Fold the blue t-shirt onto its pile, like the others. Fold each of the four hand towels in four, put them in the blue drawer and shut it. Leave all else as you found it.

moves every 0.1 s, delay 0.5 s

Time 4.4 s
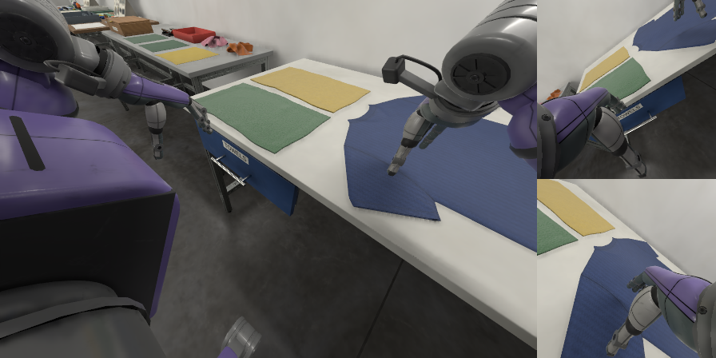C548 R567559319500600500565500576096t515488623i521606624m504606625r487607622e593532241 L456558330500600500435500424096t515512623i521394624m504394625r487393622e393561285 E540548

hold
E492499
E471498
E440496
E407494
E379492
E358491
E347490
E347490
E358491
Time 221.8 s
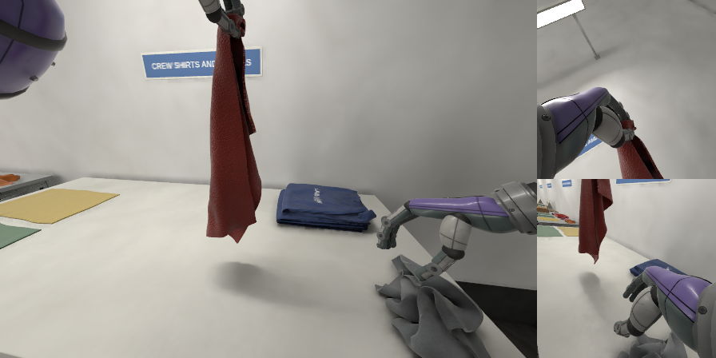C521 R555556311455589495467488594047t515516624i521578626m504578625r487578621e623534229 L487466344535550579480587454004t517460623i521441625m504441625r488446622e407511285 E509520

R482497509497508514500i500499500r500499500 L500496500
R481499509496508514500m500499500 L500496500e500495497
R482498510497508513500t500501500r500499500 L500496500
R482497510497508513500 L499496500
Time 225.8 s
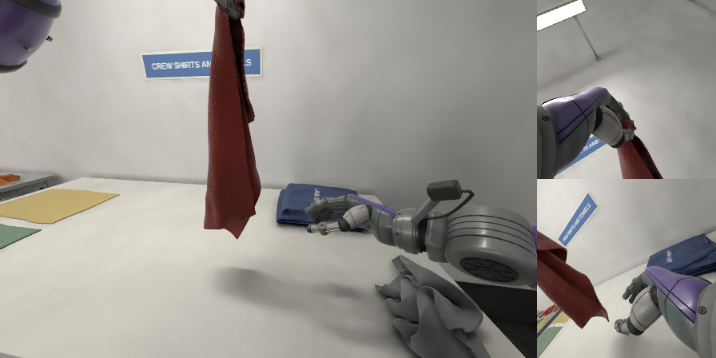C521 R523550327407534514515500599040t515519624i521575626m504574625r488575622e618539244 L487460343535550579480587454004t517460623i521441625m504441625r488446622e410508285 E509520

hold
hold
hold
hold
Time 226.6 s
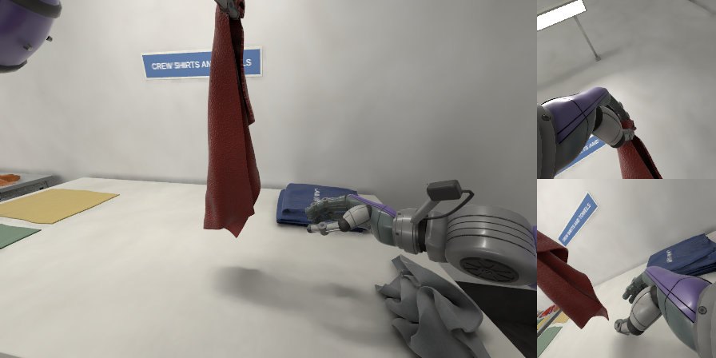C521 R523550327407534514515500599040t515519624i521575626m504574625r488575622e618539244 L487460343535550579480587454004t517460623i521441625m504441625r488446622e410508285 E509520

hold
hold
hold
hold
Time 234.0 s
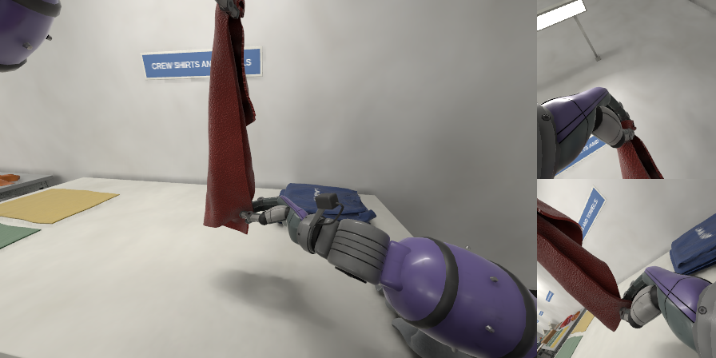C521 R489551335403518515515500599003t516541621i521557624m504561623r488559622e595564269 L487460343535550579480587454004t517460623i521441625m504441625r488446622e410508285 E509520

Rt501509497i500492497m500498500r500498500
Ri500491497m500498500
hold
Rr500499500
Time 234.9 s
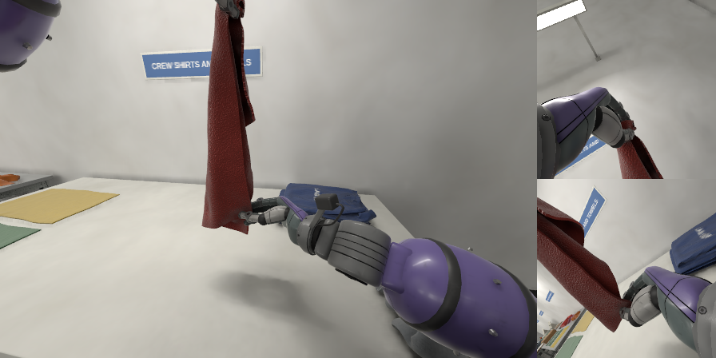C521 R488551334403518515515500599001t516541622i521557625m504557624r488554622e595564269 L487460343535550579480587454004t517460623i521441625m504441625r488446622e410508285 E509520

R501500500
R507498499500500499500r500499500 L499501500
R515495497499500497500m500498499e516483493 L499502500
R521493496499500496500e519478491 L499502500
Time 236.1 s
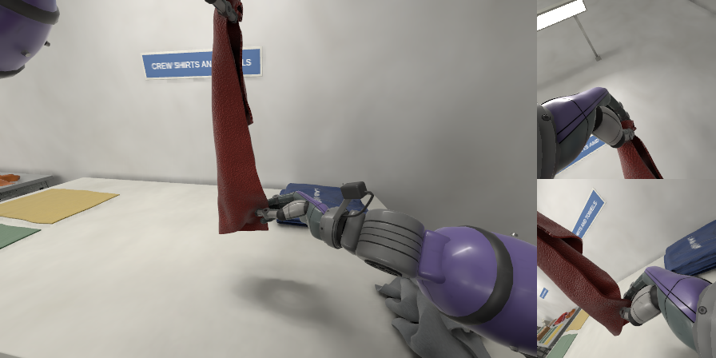C521 R500548332404524515516500599000t516541623i520557625m504556624r488552622e605553262 L486461344535550579480587454004t517460623i521441625m504441625r488446622e409510285 E509520

R520493497500500496500e511483485 L498502501
R514495498 L499501501
L499501500
hold
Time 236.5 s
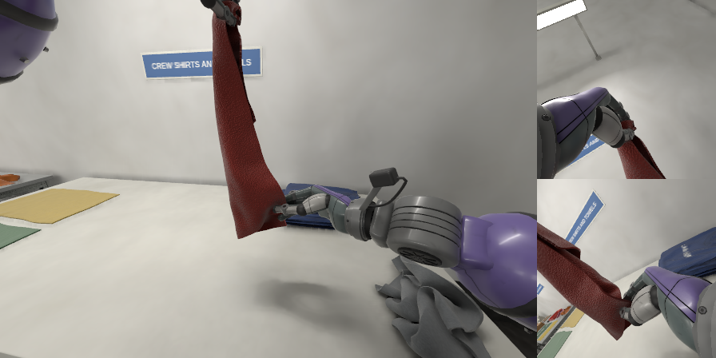C521 R507545331405529514515500599000t516541623i520557625m504556624r488552622e610547258 L485462344535550579480587454004t517460623i521441625m504441625r488446622e408510285 E509520

L500500500
hold
hold
hold
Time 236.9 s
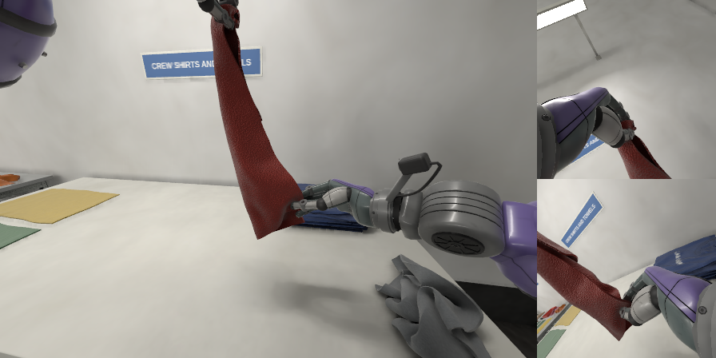C520 R516543330407534515515500599000t516541623i520557625m504556624r488552622e614541252 L484463344535550579480587454004t517460623i521441625m504441625r488446622e407511285 E509520

hold
R504498500500501495500 L491503502499500501500
R508496501501502491500 L481507504497501502500
R508494502501502490500 L476509504496501502500
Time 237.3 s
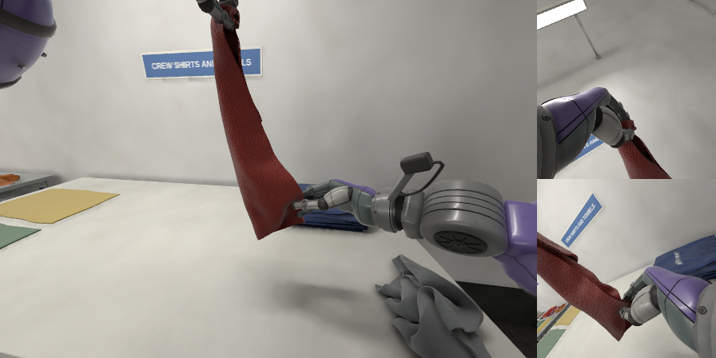C521 R516543330407534515515500599000t516541623i520557625m504556624r488552622e614541252 L484463344535550579480587454004t517460623i521441625m504441625r488446622e407511285 E509520

R507495503501502490500 L478510504496501502500
R508494502501502489500 L479511505496501502500
R508492502501502489500 L478512505496501502500
R506491502501502490500 L478512504496501502500e486507489
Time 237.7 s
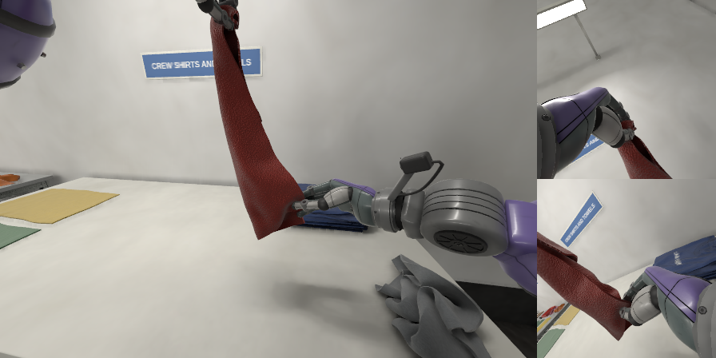C521 R517542330409538516516499599000t516541623i520557625m504556624r488552622e614538252 L482464344535551579479586453004t517460623i521441625m504441625r488446622e404513283 E509520

R506491503502502490500 L479512504496501502500
R506491503502503490500 L480512504496500501500
R506490503501503489500 L480514504496500502500
R505490503501502489500e495483503 L481515504496501502500
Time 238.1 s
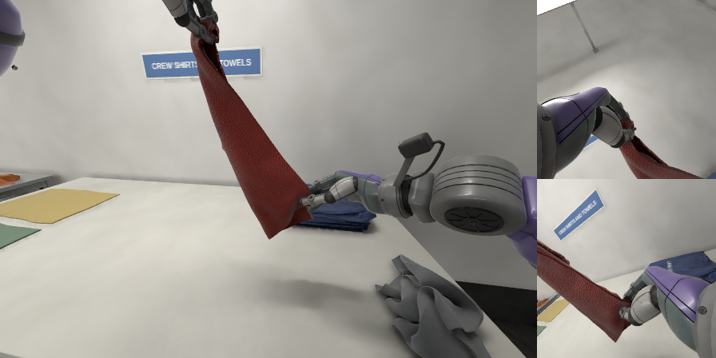C521 R521540331416551519519495598000t516541623i520557625m504556624r488552622e614534252 L473469346534557575476582449004t517461623i521441625m504442625r488446622e399516280 E509520

R504489503501502490500 L481515504496501502500
R504489503501502490500 L481515504496501502500t500485494
R503488503501502490500 L483516504496501502500
R502488503501503489500 L483516504496501502500
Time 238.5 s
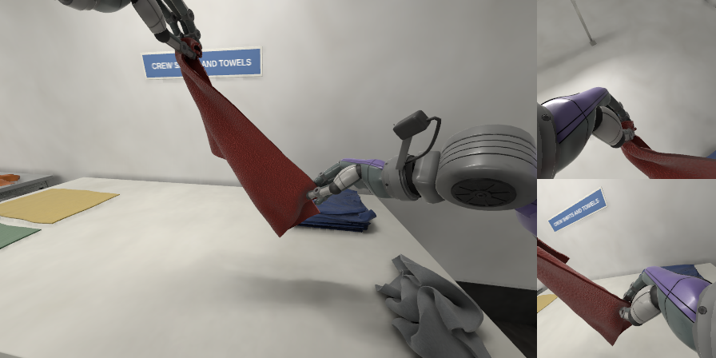C521 R523537332425562523521490597000t516541623i520557625m504556624r488552622e612529254 L464474348533562571474579444004t517461623i521441625m504442625r488446622e394519276 E509520

R502488503501503489500 L483517504496501502500
R501488503502502490500 L484516503496501502500
R501487503502502490500 L485517503496501502500
R500486503501502490500 L486518504496501502500
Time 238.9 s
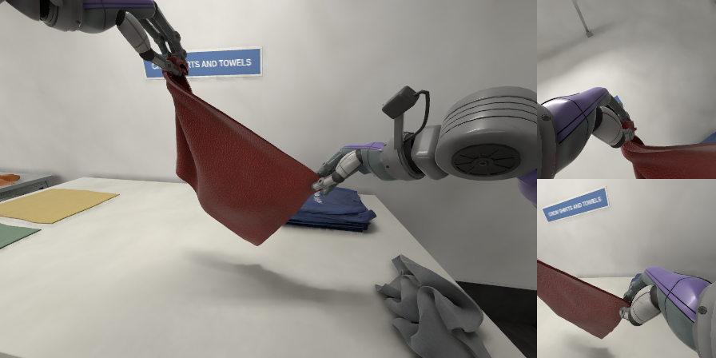C521 R526533334437573526522485596000t516541623i520557625m504556624r488552622e610522255 L456481349533567567470575440004t517461623i521441625m504442624r488446622e391523273 E509520

R499486503501502490500 L486518504496500502500
R499486504501503490500 L486519503496500502500
R499486504501503490500 L487519503496501502500
R497486504501502489500e485490510 L488519503496501502500e494504491
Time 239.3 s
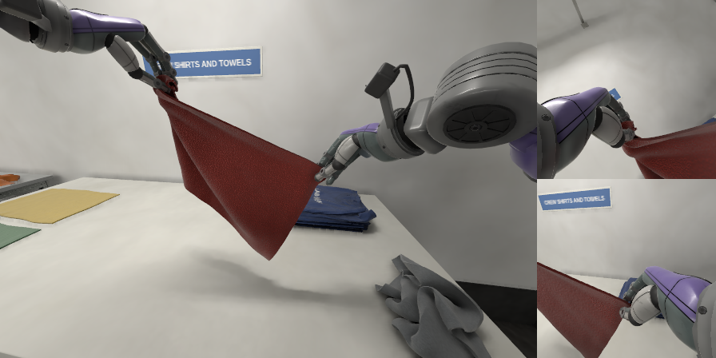C521 R527528335449581530523479595000t516541623i520557625m504556624r488552622e606516258 L449489351532571563468570437004t517461623i521441625m504442624r488446622e388526270 E509520

R496486504502502489500e484491511 L489519503496501502500
R496486504502502490500e483493512 L489519503496501502500
R495484504502502490500e482493512 L490520503496501502500
R495485505501503489500e479494514 L490521503496500502500
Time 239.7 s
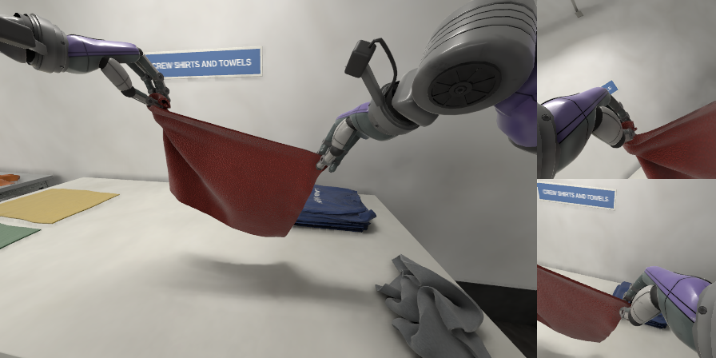C521 R527522337463587532523475594000t516541623i520557625m504556624r488552622e600510261 L443497352530575558465566433004t517461623i521441625m504443624r488446622e385529267 E509520

R495486505501503490500e481495512 L491519502497501502500
R496492503e489498507 L495512501498501501500
L498504501
hold
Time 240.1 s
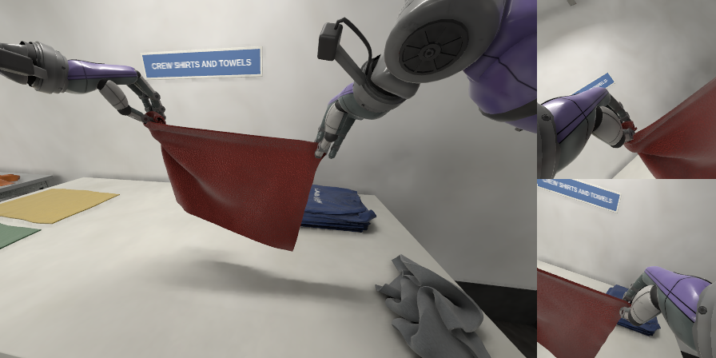C520 R526516339478591535521470593000t516541623i520557625m504556624r488552622e593507266 L438505353529579553462561430004t517461623i521441625m504443624r488446622e383531264 E509520

hold
hold
hold
R501500499500500500500
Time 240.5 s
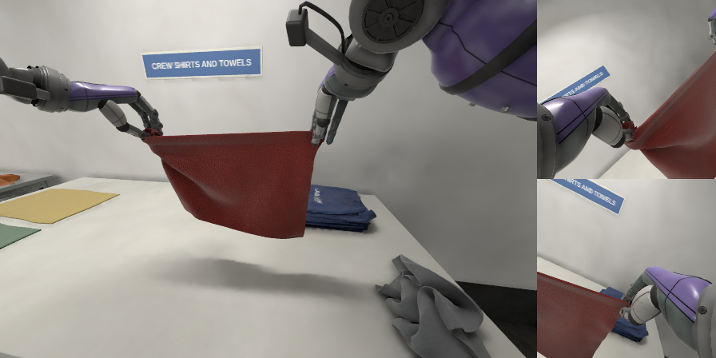C521 R524512340489593536520466592000t516541623i520557625m504556624r488552622e588505269 L436512354528582550461557428004t518461623i521441625m504443624r488446622e382532262 E509520

hold
B499503500
B498507500
B496511500
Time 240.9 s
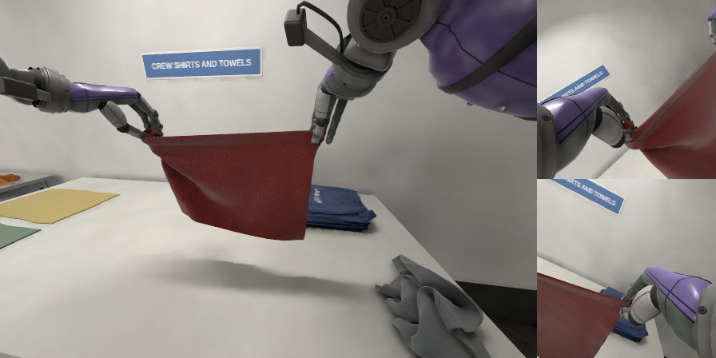C521 R524512340489593536520466592000t516541623i520557625m504556624r488552622e588505269 L436512354528582550461557428004t518461623i521441625m504443624r488446622e382532262 E509520

B495514500
B494517500
B493521500
B492524500
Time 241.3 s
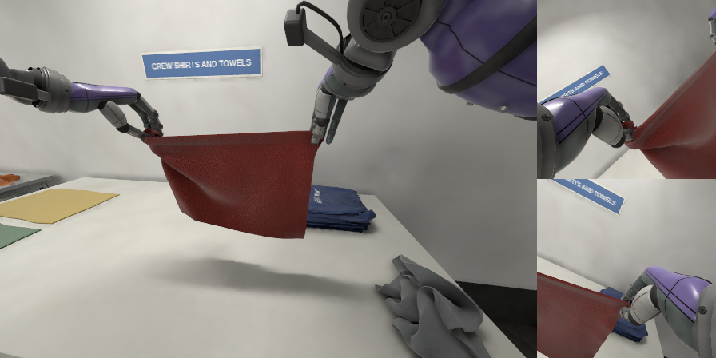C521 R524512340489593536520466592000t516541623i520557625m504556624r488552622e587505269 L436512354528582550461557428004t518461623i521441625m504443624r488446622e381532262 E509520

B491527500
B490530500
R500499500 B490531500
B489533500
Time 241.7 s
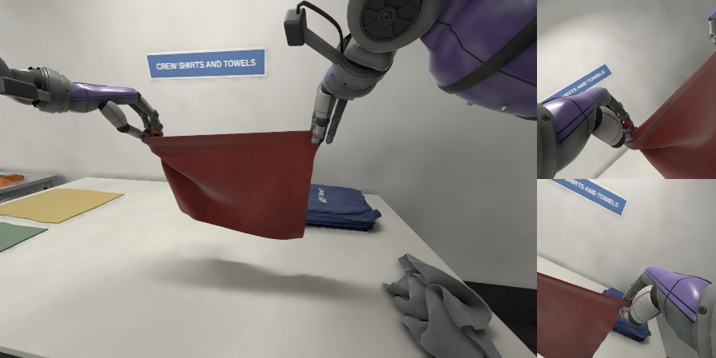C520 R524512340489593536520466592000t516541623i520557625m504556624r488552622e587505269 L436512354528582550461557428004t518461623i521441625m504443624r488446622e382532262 E509520

B488536500
B487538500
B487538500
B487539500
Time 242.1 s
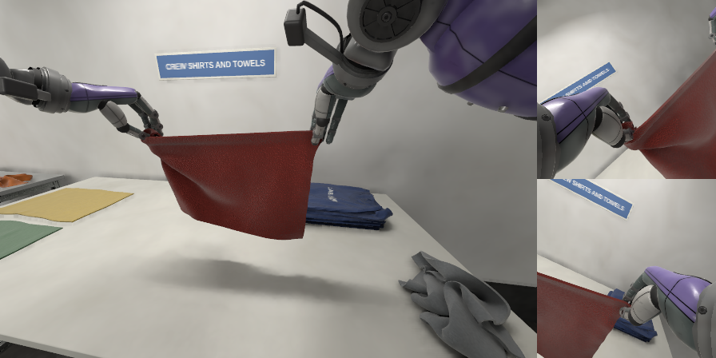C520 R524512340489593536520466592000t516541623i520557625m504556624r488552622e586505269 L436512354528582550461557428004t518461623i521441625m504443624r488446622e381532262 E509520

B487539501
B487540501
B487539500
B487539500
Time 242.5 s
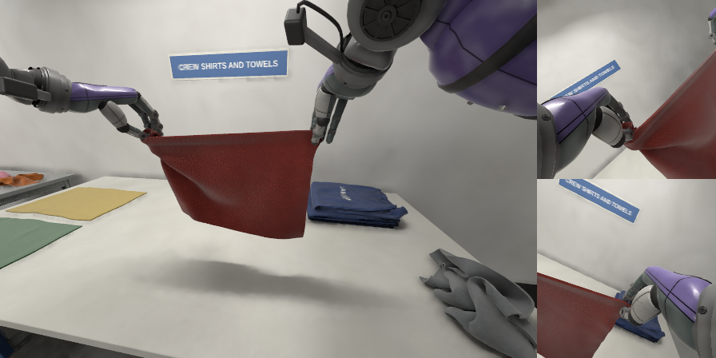C521 R524512340489593536520466592000t516541623i520557625m504556624r488552622e585505269 L436512354528582550461557428004t518461623i521441625m504443624r488446622e380532262 E509520

B487537500
B488536500
B489534500
B489532500
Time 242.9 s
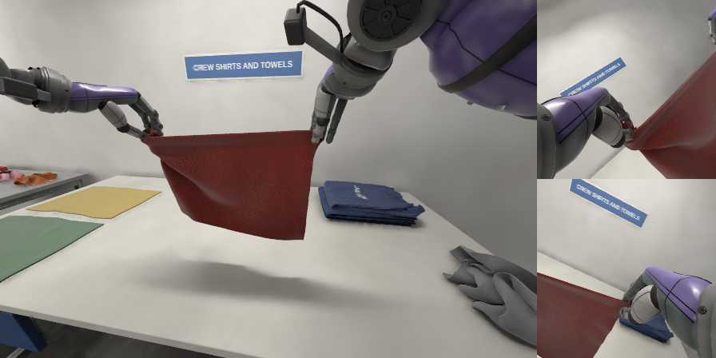C521 R524512340489593536520466592000t516541623i520557625m504556624r488552622e585505269 L436512354528582550461557428004t518461623i521441625m504443624r488446622e380532262 E509520

B490531500
B491528500
B492525500
B492522500
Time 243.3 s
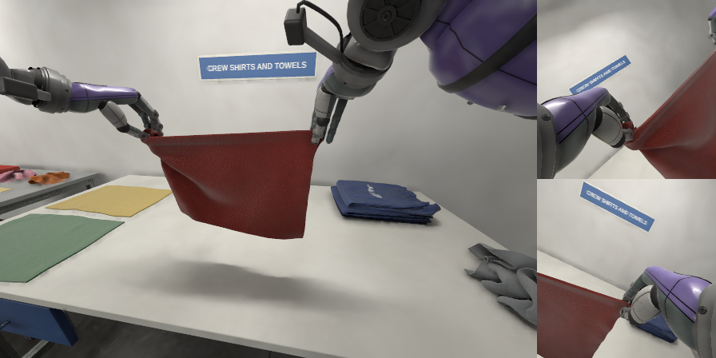C520 R524512340489593536520466592000t516541623i520557625m504556624r488552622e586505269 L436512354528582550461557428004t518461623i521441625m504443624r488446622e381532262 E509520

B493518500
B495515500
B496512500
R501501501500500500500 B498508500
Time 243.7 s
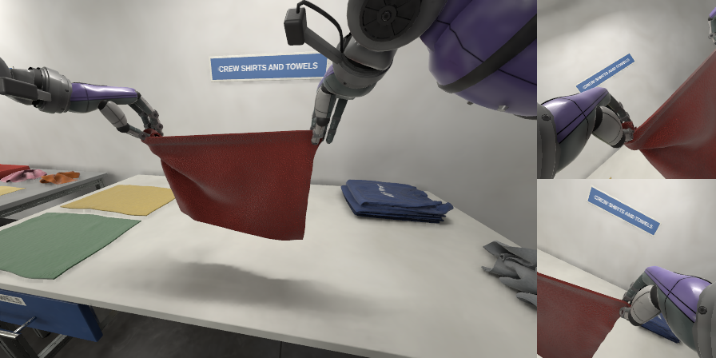C520 R524512340489593536520466592000t516541623i520557625m504556624r488552622e586505269 L436512354528582550461557428004t518461623i521441625m504443624r488446622e381532262 E509520

hold
hold
hold
hold
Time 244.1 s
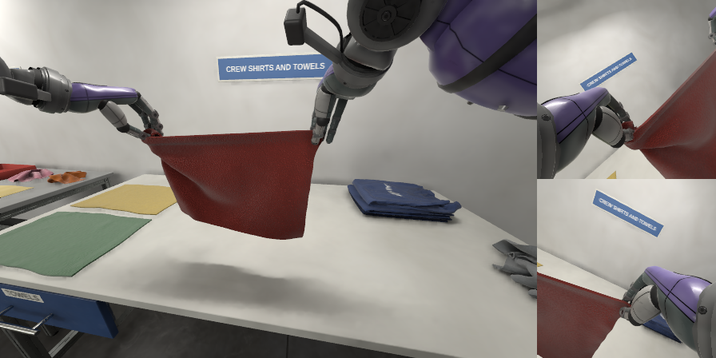C520 R524512340489593536520466592000t516541623i520557625m504556624r488552622e587505269 L436512354528582550461557428004t518461623i521441625m504443624r488446622e382532262 E509520

hold
R500500500500500500500 L500500500
E496510
E486534
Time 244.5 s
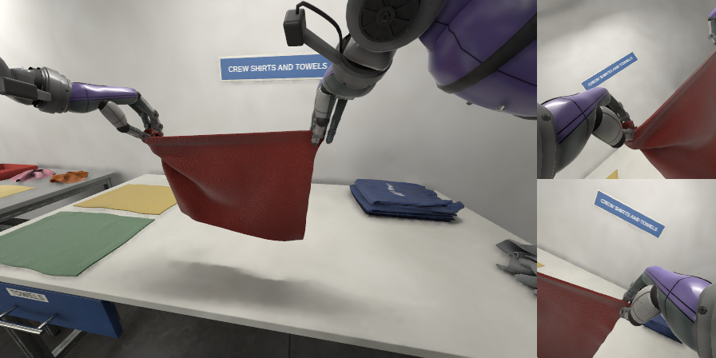C521 R524512340490593536520466592000t516541623i520557625m504556624r488552622e587505269 L436512354528582550461557428004t518461623i521441625m504443624r488446622e382532262 E509520

E474561
E467576
E470568
hold
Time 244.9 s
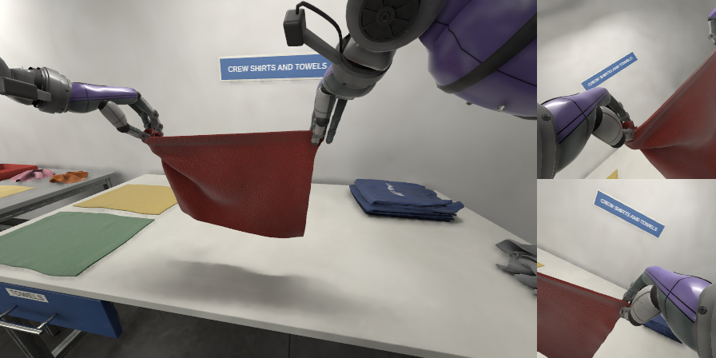C521 R524512340490593536520466592000t516541623i520557625m504556624r488552622e587505269 L436512354528582550461557428004t518461623i521441625m504443624r488446622e382532262 E509520

hold
hold
hold
hold
